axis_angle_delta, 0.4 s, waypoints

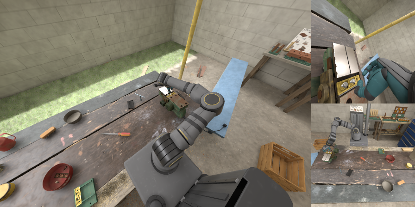R 387 -354 973, -25 -11 -96, 46 -89 -1, 8, tips 15 25 90, 15 54 92, 5 37 62. Base. Head -38 52. Camera -2 111 1560, 49 -39 -78, -62 -78 0

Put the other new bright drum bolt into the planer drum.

position: 1.6 5.7 1.9; rotation: 0.13 -0.20 0.97 6.7; thumb: 0.0 0.0 0.0; index: 0.0 0.0 0.0; middle: 0.0 0.0 0.0
head: 0.1 0.0
